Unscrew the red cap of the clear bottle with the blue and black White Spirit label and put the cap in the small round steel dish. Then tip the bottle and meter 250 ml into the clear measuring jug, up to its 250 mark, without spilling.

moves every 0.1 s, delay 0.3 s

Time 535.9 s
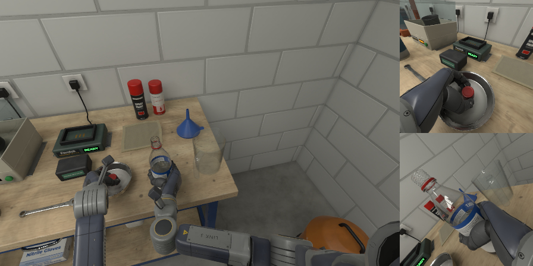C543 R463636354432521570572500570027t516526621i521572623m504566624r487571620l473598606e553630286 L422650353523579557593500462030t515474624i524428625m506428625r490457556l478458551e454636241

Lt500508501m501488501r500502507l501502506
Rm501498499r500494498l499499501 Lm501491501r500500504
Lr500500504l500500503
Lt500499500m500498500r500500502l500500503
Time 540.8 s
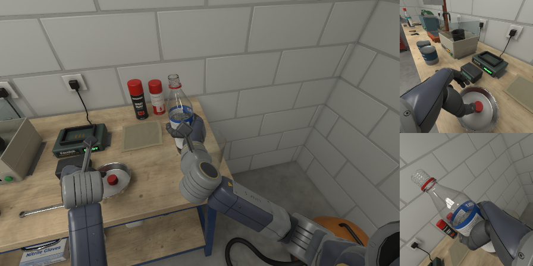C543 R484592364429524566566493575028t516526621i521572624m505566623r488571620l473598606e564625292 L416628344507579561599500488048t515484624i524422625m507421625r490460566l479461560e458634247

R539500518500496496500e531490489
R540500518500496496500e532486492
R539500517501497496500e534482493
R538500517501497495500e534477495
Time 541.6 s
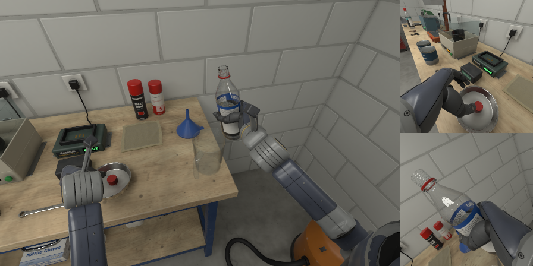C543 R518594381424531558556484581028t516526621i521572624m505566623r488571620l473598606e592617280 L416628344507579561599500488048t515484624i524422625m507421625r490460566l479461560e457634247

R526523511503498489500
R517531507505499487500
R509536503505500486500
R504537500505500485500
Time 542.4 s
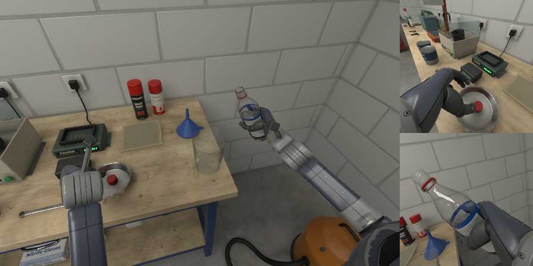C543 R540615392432547557542461582028t516526621i521572624m505566623r488571620l472598606e602610273 L416628344507579561599500488048t515484624i524422625m507421625r490460566l479461560e457634247

R501510499505500487500
R501506499505500487500
R501503499505500488500
R501501499504500490500
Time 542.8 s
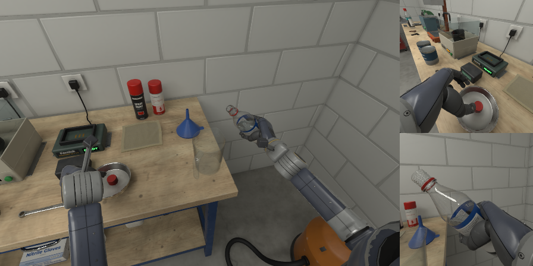C543 R542625392443555561532447578028t516526621i521572624m505566623r488571620l472598606e597616271 L416628344507579561599500488048t515484624i524422625m507421625r490460566l479461560e457634247

R501499499503500491500
R500497499504500491500
R500495499504500491500
R501494498503500490500
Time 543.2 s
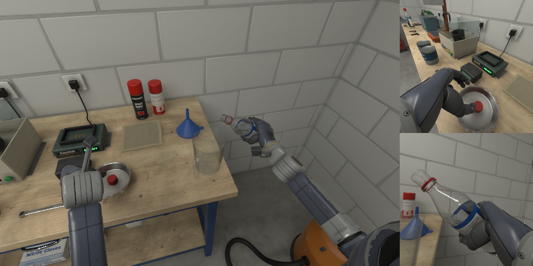C543 R543628393453559565522436574028t516526621i521572624m505566623r488571620l472598606e593620269 L416628344507579561599500488048t515484624i524422625m507421625r490460566l479461560e457634247

R501494499503500490500
R501495499503500492500
R501495499503500493500
R501494499503500493500
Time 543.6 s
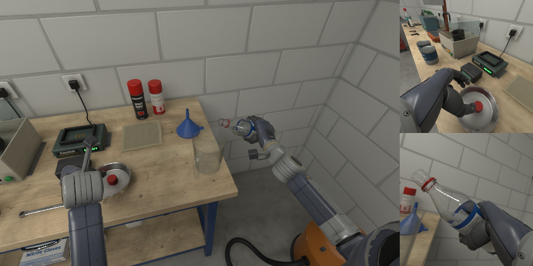C543 R544627393461562568513430570028t516526621i521572624m505566623r488571620l472598606e593620269 L416628344507579561599500488048t515484624i524422625m507421625r490460566l479461560e457634247

R501494499503500494500
R501494499502500494500
R501495499502500494500
R501495499502500495500
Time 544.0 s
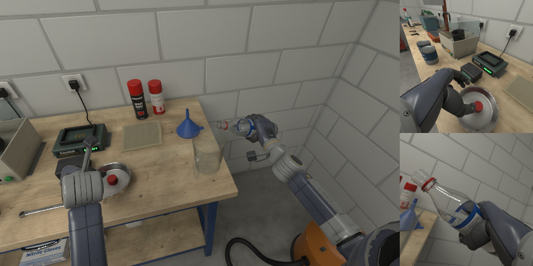C543 R545625394468562571504426567028t516526621i521572624m505566623r488571620l472598606e593620269 L416628344507579561599500488048t515484624i524422625m507421625r490460566l479461560e457634247

hold
hold
hold
Rm499499500l501499500
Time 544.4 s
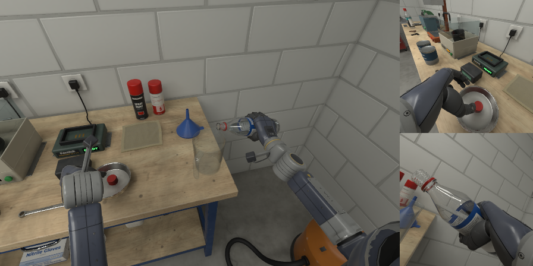C543 R546624394473562574499423564028t516526621i521572624m505566623r488571620l472598606e593620269 L416628344507579561599500488048t515484624i524422625m507421625r490460566l479461560e457634247

hold
R499498497
R498498497m500498499r500494498l501498501
hold
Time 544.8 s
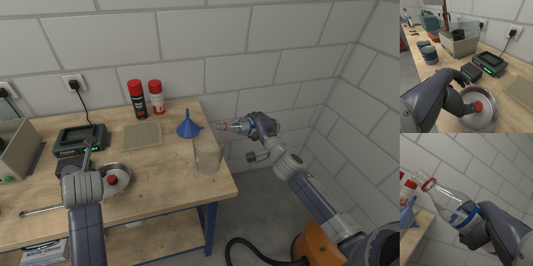C543 R546624394473562574498423564028t516526621i521572624m505566624r488571620l473598606e593620269 L416628344507579561599500488048t515484624i524422625m507421625r490460566l479461560e457634247

hold
hold
R501496499501500496500
R501494499502500493500
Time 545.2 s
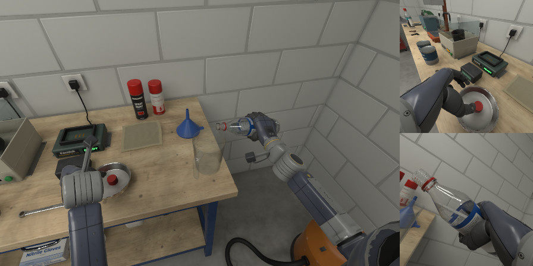C543 R546624394473562574498423564028t516526621i521572624m504566624r488571620l473597606e593620269 L416628344507579561599500488048t515484624i524422625m507421625r490460566l479461560e457634247

R501493499502500493500t505546478i499474493m501488496r500496500l499497501
R501493499502500494500
R500493499502500494500
R500493498502500494500r500494499l500490503e503496503
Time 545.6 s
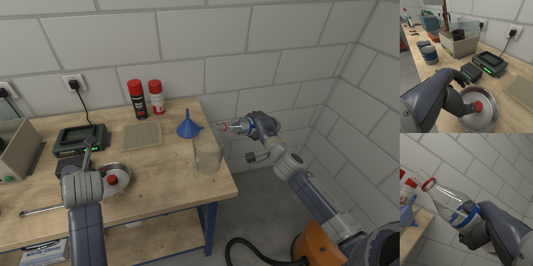C543 R546623394477562575494422563028t516526621i521572624m504566624r488571620l473597606e593620269 L416628344507579561599500488048t515484624i524422625m507421625r490460566l479461560e457634247

R500493498502500494500e504496502
R501493499502500495500e504496503
R500494499502500496500e504496503
R500494498502500496500e503496503
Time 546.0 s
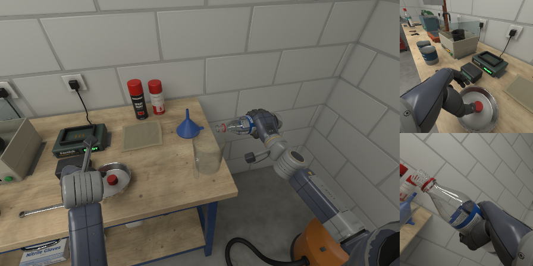C543 R547620395482562577488421560024t515527621i521569623m505563624r487571621l472593607e595618270 L416628344507579561599500488048t515484624i524422625m507421625r490460566l479461560e457634247

R500495498t506546478i500476494m500490496r501494499l500496501e503497502
R500496498500500498500e503497503
R499496498500500498500e502497503
R499496498501500498500e502497503
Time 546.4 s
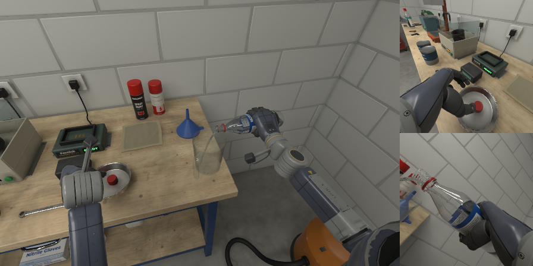C543 R548618395486560579482420558024t516527621i520569623m505563624r487570621l472588609e596617270 L416628344507579561599500488048t515484624i524422625m507421625r490460566l479461560e457634247

Re502497502
R499497499500500499500
R499497499500500499500
R499498498500500499500
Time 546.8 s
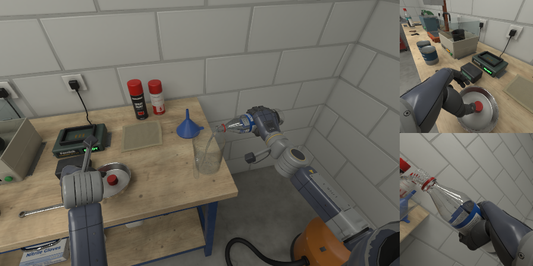C543 R548617395488560579480420557024t517527621i521569623m505563624r488569621l473587609e596617271 L416628344507579561599500488048t515484624i524422625m507421625r490460566l479461560e457634247

hold
hold
R500497498
R500497498500500499500
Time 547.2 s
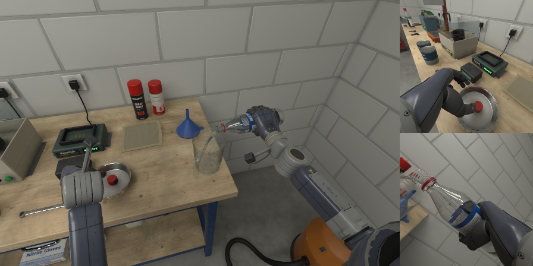C543 R548617395489559580479420556024t517527621i521569623m505563624r488569621l473587609e597616271 L416628344507579561599500488048t515484624i524422625m507421625r490460566l479461560e457634247

hold
hold
R499497499
R499497499500500499500
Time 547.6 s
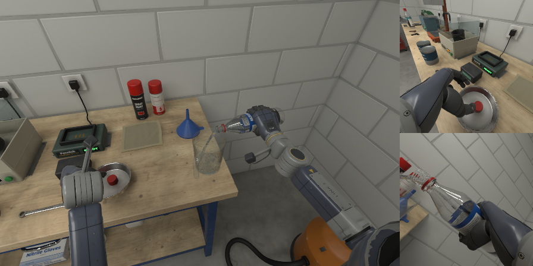C543 R548617395489559580478420556024t517527621i521569623m505563624r488569621l473587609e597616271 L416628344507579561599500488048t515484624i524422625m507421625r490460566l479461560e457634247

R499498498
hold
R499498498
hold
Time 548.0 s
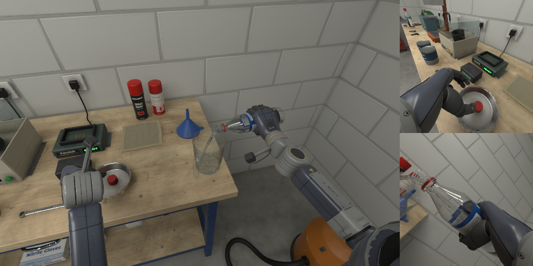C543 R548617395490559580478420556024t517527621i521569623m505563624r488569621l473587609e597616272 L416628344507579561599500488048t515484624i524422625m507421625r490460566l479461560e457634247

hold
hold
hold
hold
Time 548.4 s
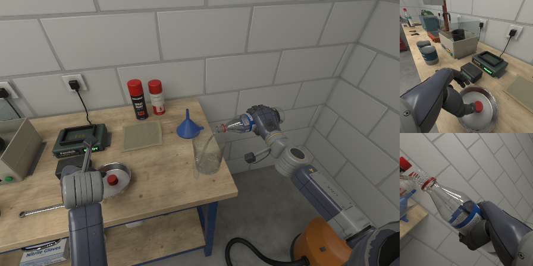C543 R548616395490559580477420556024t517527621i521569623m505563624r488569621l473587609e597616272 L416628344507579561599500488048t515484624i524422625m507421625r490460566l479461560e457634247

hold
R499498498501500499500
hold
R500498499
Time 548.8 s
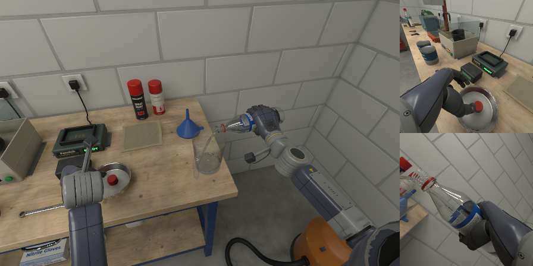C543 R548616395490559580477420556024t517527621i521569623m505563624r488569621l473587609e597615272 L416628344507579561599500488048t515484624i524422625m507421625r490460566l479461560e457634247

R500497499500500499500
hold
hold
R499498498
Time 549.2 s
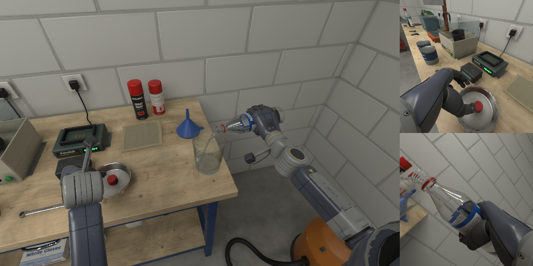C543 R548616395490559580477420555024t517527621i521569623m505563624r488569621l473587609e597616271 L416628344507579561599500488048t515484624i524422625m507421625r490460566l479461560e457634247

hold
R499498498500500499500
hold
hold
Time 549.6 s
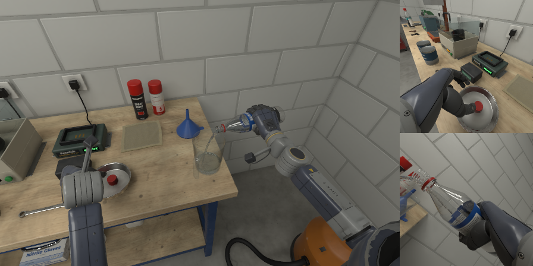C543 R548616395491559580476420555024t517527621i521569623m505563624r488569621l473587609e597616272 L416628344507579561599500488048t515484624i524422625m507421625r490460566l479461560e457634247

hold
hold
R499498498500500499500
hold
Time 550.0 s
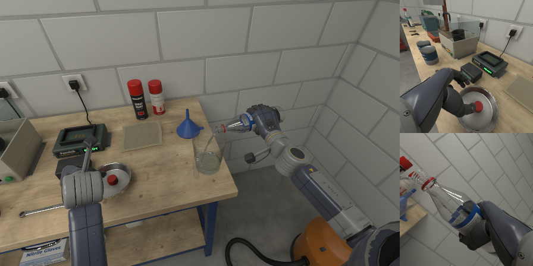C543 R548616395491559581475420555024t517527621i521569623m505563624r488569621l473587609e598615272 L416628344507579561599500488048t515484624i524422625m507421625r490460566l479461560e457634247

hold
R500498499
hold
hold
